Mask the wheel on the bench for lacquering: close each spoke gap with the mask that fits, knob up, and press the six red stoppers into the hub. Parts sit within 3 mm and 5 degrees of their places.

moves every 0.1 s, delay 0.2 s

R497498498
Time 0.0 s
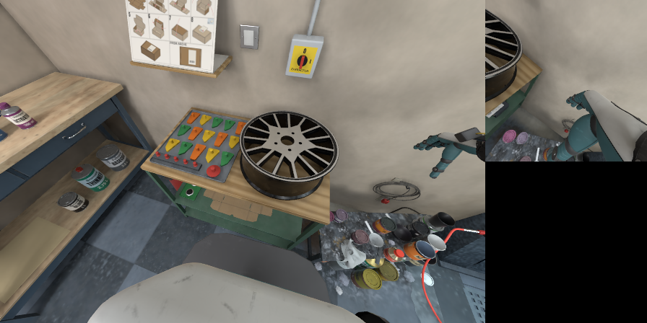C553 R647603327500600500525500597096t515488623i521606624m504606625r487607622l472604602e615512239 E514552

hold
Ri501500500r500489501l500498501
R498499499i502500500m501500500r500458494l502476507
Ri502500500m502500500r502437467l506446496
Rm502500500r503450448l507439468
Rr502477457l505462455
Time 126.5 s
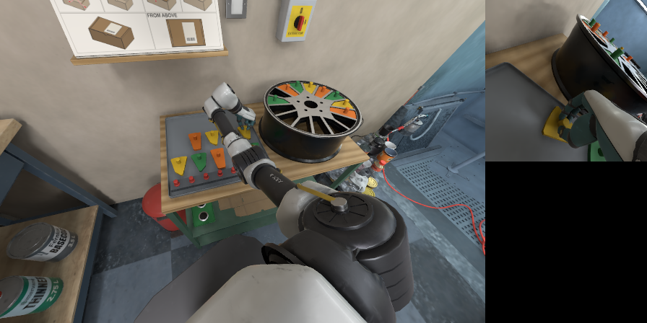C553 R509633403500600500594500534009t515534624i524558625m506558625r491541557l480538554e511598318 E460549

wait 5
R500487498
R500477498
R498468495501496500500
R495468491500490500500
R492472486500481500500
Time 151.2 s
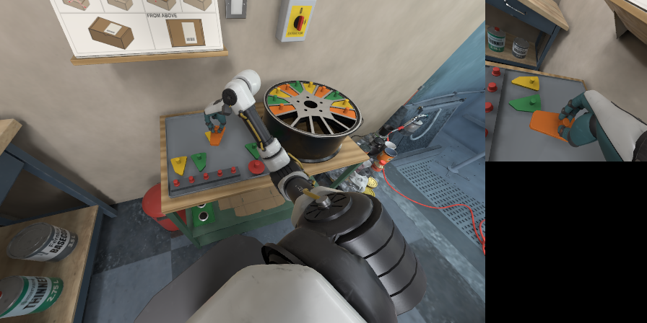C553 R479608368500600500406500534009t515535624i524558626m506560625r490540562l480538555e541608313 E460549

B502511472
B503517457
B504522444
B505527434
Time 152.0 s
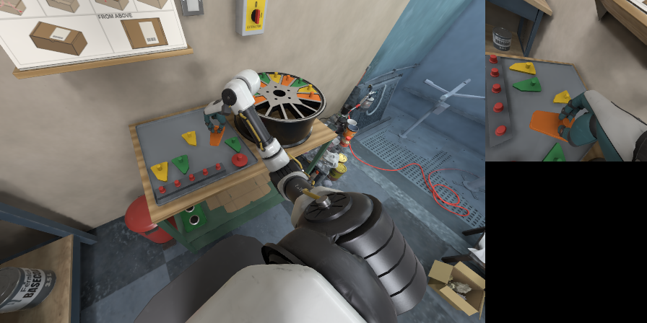C553 R479608368500600500406500534009t515535624i524558626m506560625r490540562l480538555e541608314 E460549

B505526433
B505522443
B503518454
B502513467
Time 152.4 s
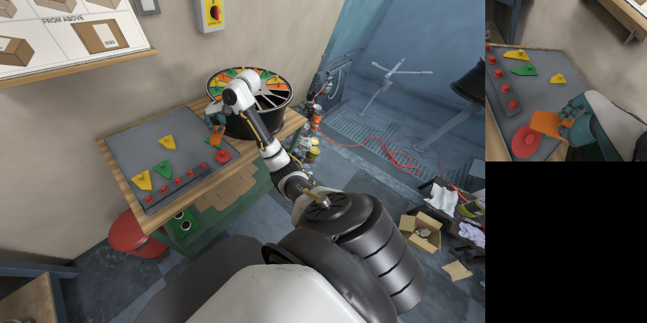C553 R479608369500600500406500534009t515535624i524558626m506560625r490540562l480538555e541608315 E460549

B501507483
hold
hold
hold
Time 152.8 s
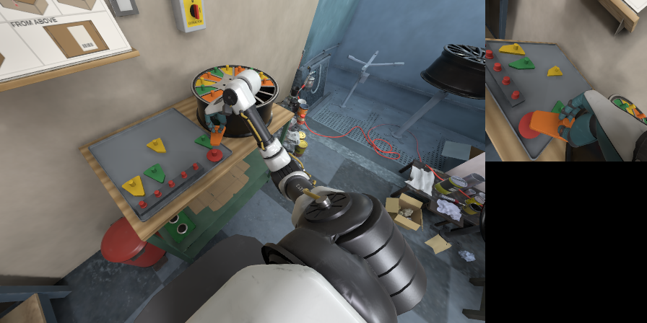C553 R479608369500600500406500534009t515535624i524558626m506560625r490540562l480538555e542608314 E460549

hold
hold
hold
hold
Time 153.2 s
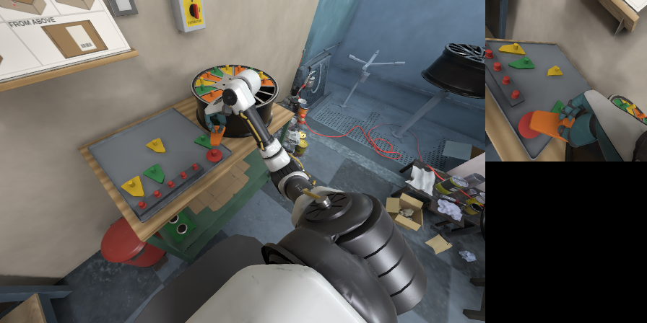C553 R479608368500600500406500534009t515535624i524558626m506560625r490540562l480538555e541608313 E460549

hold
R504489498
R509478496500501500500
R516465497500503500500
R521457500500505500500
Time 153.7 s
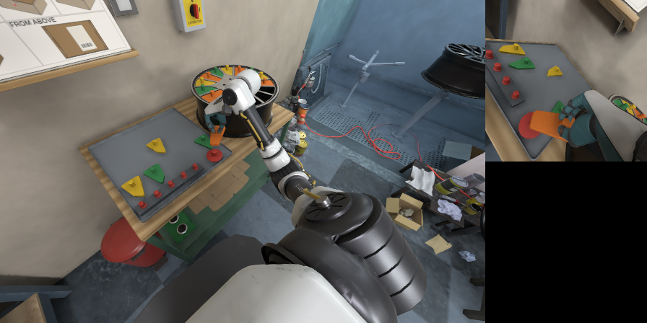C553 R479607368500600500406500534009t515535624i524558626m506560625r490540562l480538555e542607314 E460549

R527451507500509500500
R532449514500512500500
R535454524500517500500
R534461531500520500500
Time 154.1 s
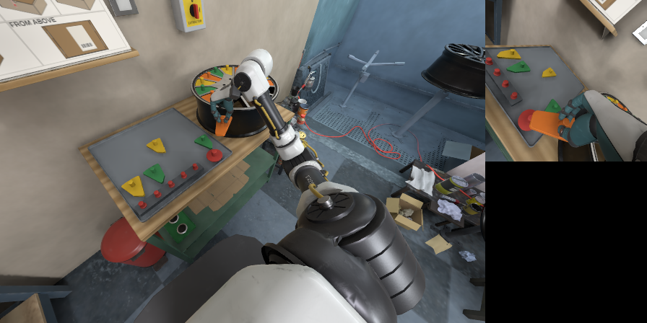C553 R487592369500600500409500540009t515535624i524558626m506560625r490540562l480538555e552597320 E460549

R531472536500524500500
R527479538500526500500
R523487536500527500500
R519491534501527500500
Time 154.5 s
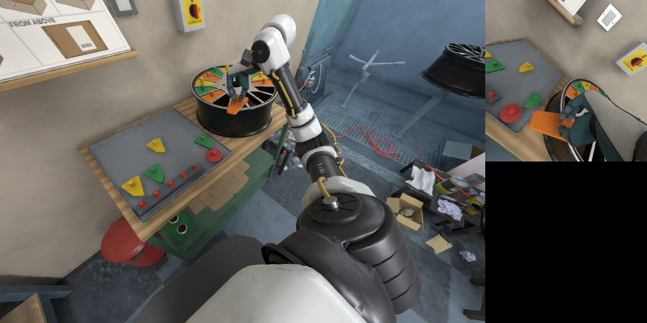C553 R502576383500600499425500566009t515535624i524558626m506560625r490540562l480538555e556585326 E460549

R516495530501528499500
R513497528501528499500
R511499525500528499500
R510500523501528499500
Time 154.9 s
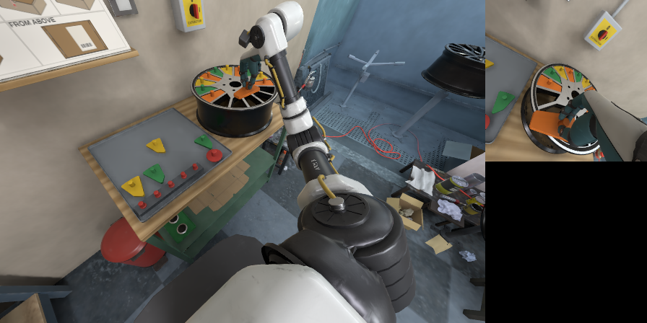C553 R509574395499600500450500587009t515535624i524558626m506560625r490540562l480538555e549584328 E460549

R508501520501528499500
R506502518501528499500
R505502516500528499500
R504503514500529499500
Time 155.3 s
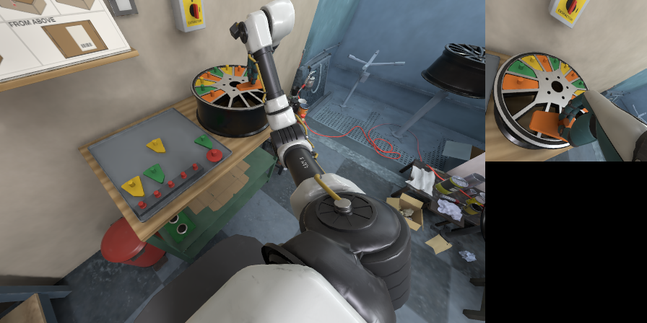C553 R513574405499600500490500600009t515535624i524558626m506560625r490540562l480538555e533584330 E460549

R503503511501529499500
R502504509501530499500
R501504507500530499500
R501504506500530499500
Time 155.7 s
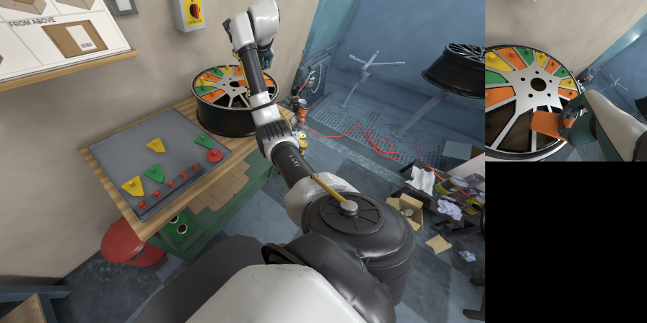C553 R515575411499600500524501597009t515535624i524558626m506560625r490540562l480538555e525581331 E460549

R500505504500529499500
R499505502501529499500
R498506499500529499500
R498507497500529500500
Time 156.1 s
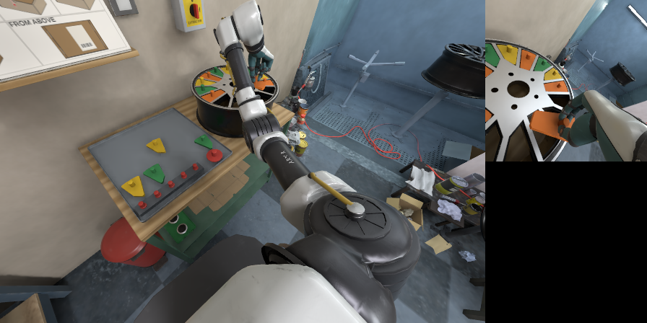C553 R516578414500600500561501580009t515535624i524558626m506560625r490540562l480538555e516577331 E460549

R498509495500528500500
R498510494501527500500
R497513493500524499500
R498515493500520500500
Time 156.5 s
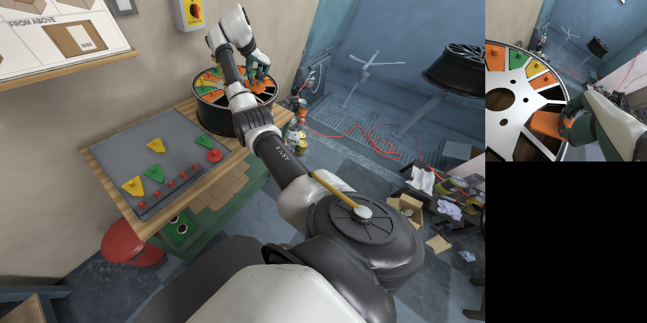C553 R515582414500600500588500547009t515535624i524558626m506560625r490540562l480538555e508569331 E460549

R498517495500512500500
R499518497
R500512498
hold
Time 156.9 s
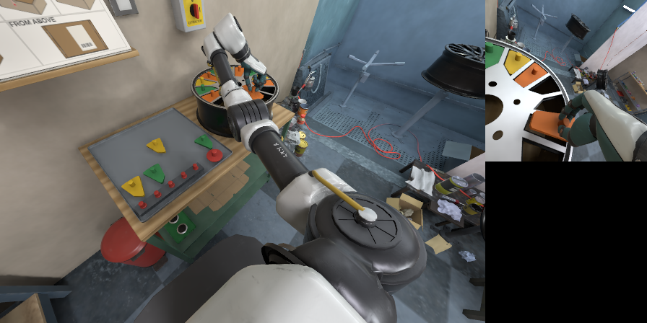C553 R515588412500600500597500525009t515535624i524558626m506560625r490540562l480538555e506567331 E460549

hold
hold
hold
R500498498
hold
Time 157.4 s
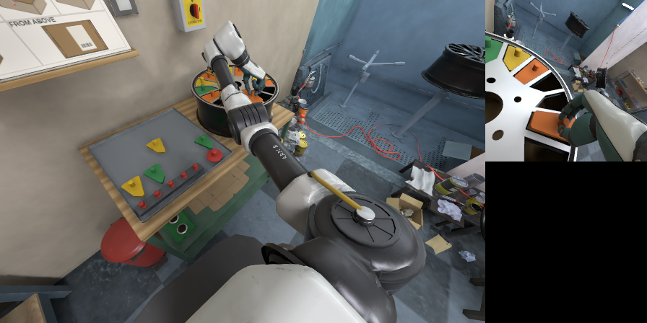C553 R514592412500600500597500525009t515535624i524558626m506560625r490540562l480538555e506569331 E460549

R500498497
hold
hold
R500498498
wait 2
R500499498500502500500
R499500499500504500500
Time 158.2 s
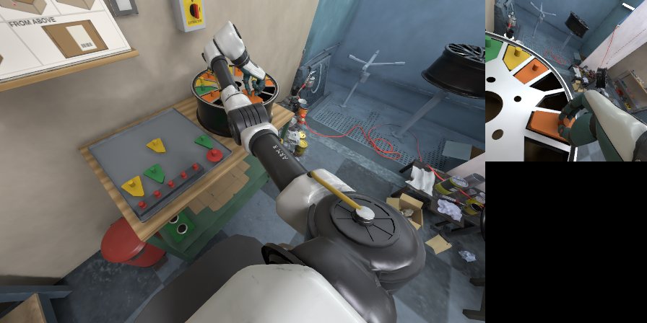C553 R514592412500600500597500525009t515535624i524558626m506560625r490540562l480538555e506569331 E460549

R499501499
R500502498
R501502498
R501503498
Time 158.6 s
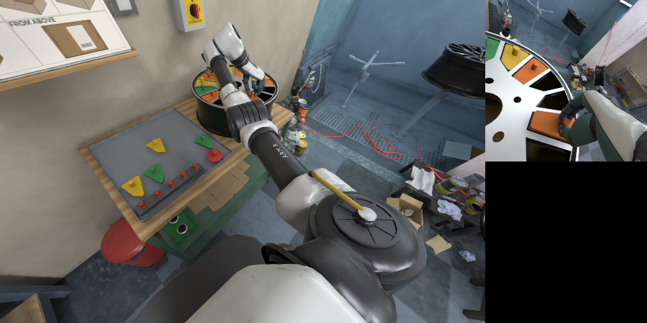C553 R514593412500600499598500522009t515535624i524558626m506560625r490540562l480538555e506567331 E460549

R500503498
R500503497
R500503498
R500505498
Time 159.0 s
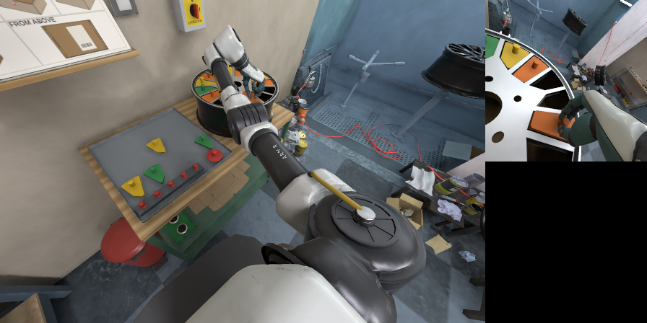C553 R514595412500600500598500522009t515535624i524558626m506560625r490540562l480538555e506568331 E460549

R500503498
hold
hold
hold
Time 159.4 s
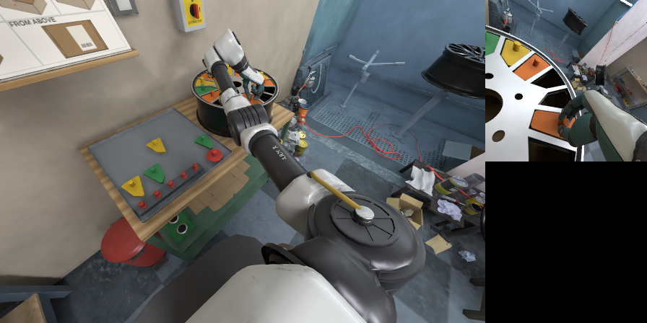C553 R514597412500600500598500522009t515535624i524557626m506560625r490540562l480538555e506570330 E460549

R500499498t500506498i499497499m500497499l500499500
Rt500501500i500500501m500499500l500500499
Rt500498500i500502500m500502500l500501500
R500498498t500496500i500504500m500505500l500501500
Rt500492500i500510499m500509500r500500501l500500502
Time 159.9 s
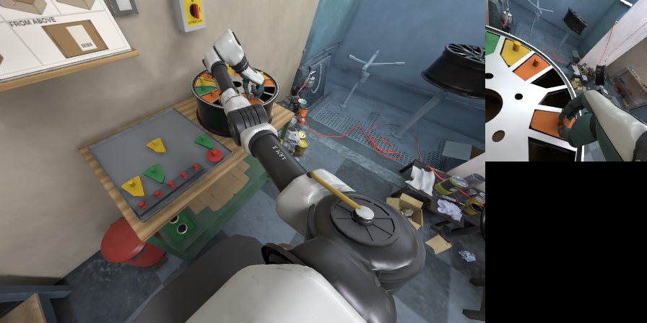C553 R514597412500600500598500522010t515534624i524558626m506560625r490540562l479538555e506570331 E460549

Rm500507500r500500502l500500503
Rt500496500i500506500m500503500
Ri500501500r500500502l500500503
Rr500500502
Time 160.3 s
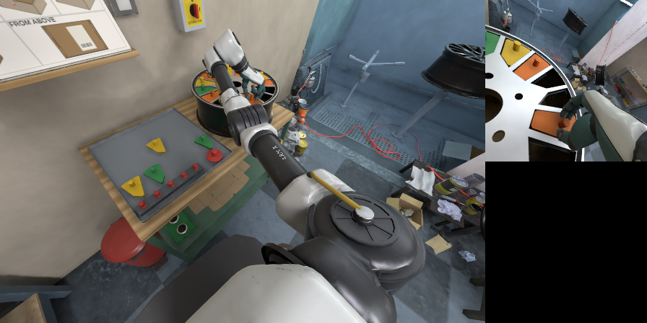C553 R514597412500600499598500522025t515527624i524566625m506568625r490540563l479538556e506569330 E460549

R500497498r500500502
R500492498
R500482498
R495473498501497500500
R485468499500492500500l500501500
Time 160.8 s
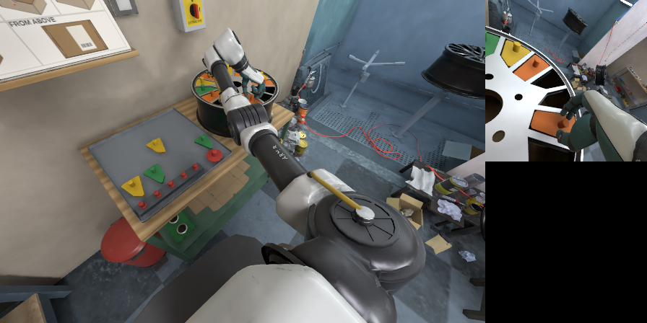C553 R514595412500600500598500522027t515526624i524567625m506568625r490540566l479538559e506569330 E460549

R471470498500485500500
R460474495500479500500
R453481490500476500500
R451485487500475500500
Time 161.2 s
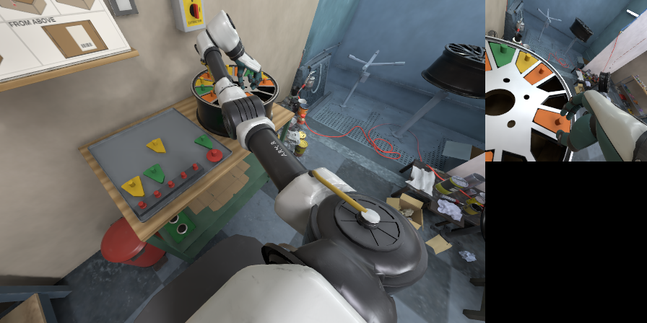C553 R505584412500600500592500538027t515526624i524567625m506568625r490540566l478539559e501564330 E460549

R451488483500475500500
R450491479501475500500
R449495475501476500500
R450500471500478501500
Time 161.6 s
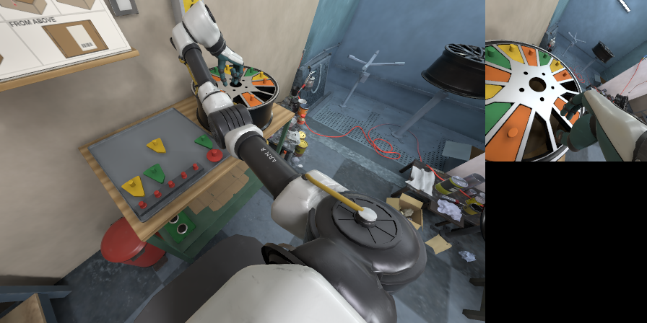C553 R485579406500600500574500567027t515526624i524567625m506568625r490540566l478539559e493570324 E460549

R452506466500480501500
R454514462500483500500
R459525460500490500500
R468535461499498500500
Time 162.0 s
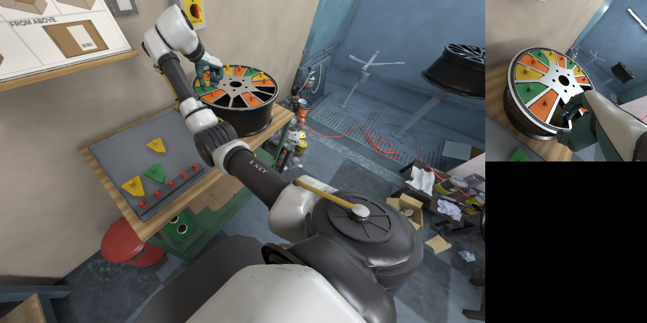C553 R469581396500600500555500583027t515526624i524567625m506568625r490540566l478539559e487576318 E460549

R478545465499506500500
R489551474500513500500
R497553483500519500500
R503552491500521500500
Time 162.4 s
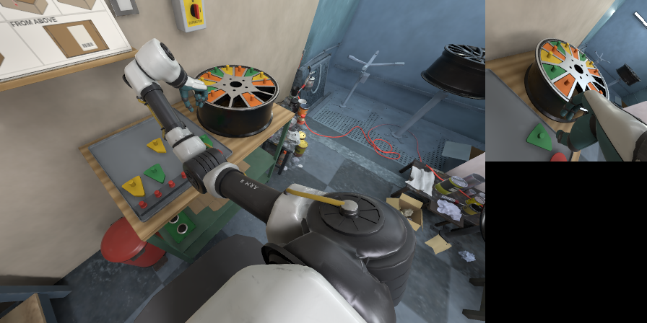C553 R457598382500600500557500582027t515526624i524567625m506568625r490540566l478539559e480591303 E460549

R506547498500521500500
R508541502500519500500
R508532504500516500500
R506524504500512500500
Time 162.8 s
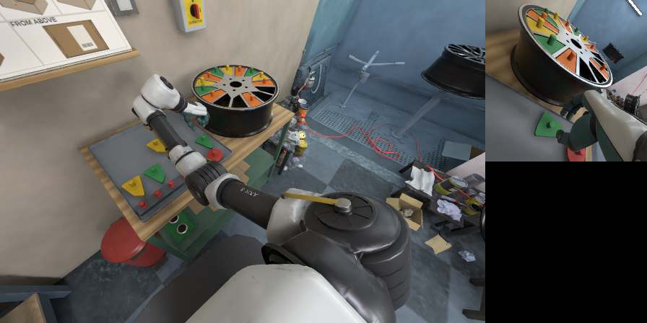C553 R458616380500600500575500566027t515526624i524567625m506568625r490540566l478539559e482595300 E460549

R503514503500508500500
R502505501
hold
hold
